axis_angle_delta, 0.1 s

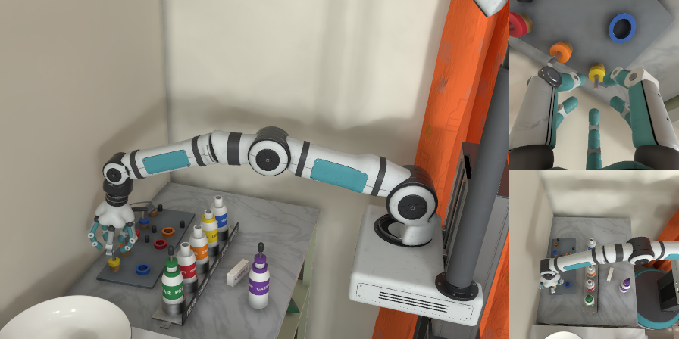R 842 99 99, 17 2 -98, 27 96 7, 52, tips 0 -34 146, 32 -10 146, 20 27 147, -20 28 146, -32 -10 146. Base. Camera 139 1166 995, 23 -85 -46, -96 -28 4

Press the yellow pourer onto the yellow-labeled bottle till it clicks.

position: 0.0 0.0 -1.2; rotation: 0.00 -0.97 -0.23 0.1; gripper: 5.0; thumb: 0.0 0.2 0.0; index: -0.1 0.0 0.0; middle: -0.1 -0.1 0.0; ring: 0.1 -0.1 0.0; little: 0.0 0.0 0.0
base: 0.0 0.0 0.0
